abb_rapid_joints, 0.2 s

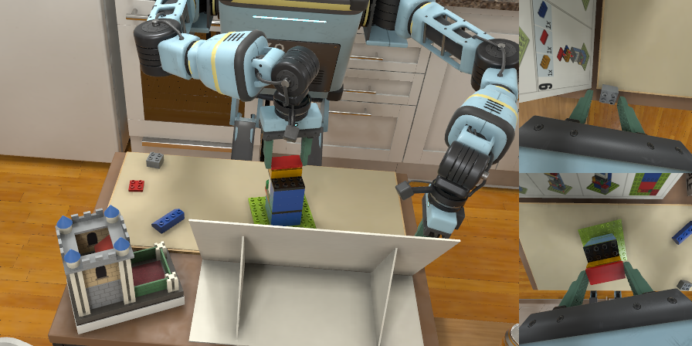R joints 121 6 -81 73 92 -101 54, 535 10 161, -2 0 -100, 24 -97 0, 63. L joints 120 39 -101 67 103 -74 -72, 640 288 50, 7 -17 -98, -99 13 -9, 44. Torso joints 404. Base. Camera 1503 -28 956, -76 -1 -65, -6 100 5
T_ROB_R: MoveAbsJ [121.1,6.1,-81.3,73.4,92.4,-100.5,54.3], vmax, fine, tool0;
T_ROB_R: g_MoveTo 62.7;
T_ROB_L: MoveAbsJ [119.6,38.8,-101.1,66.9,102.7,-74.4,-72.1], vmax, fine, tool0;
T_ROB_L: g_MoveTo 44.5;
Set_torso [404.1];
Set_base [0.0,0.0,0.0];

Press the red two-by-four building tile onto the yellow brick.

T_ROB_R: MoveAbsJ [121.1,5.8,-81.3,73.0,92.4,-100.5,54.1], vmax, fine, tool0;
T_ROB_R: g_MoveTo 52.9;
T_ROB_L: MoveAbsJ [119.6,38.7,-101.1,66.8,102.7,-74.4,-72.1], vmax, fine, tool0;
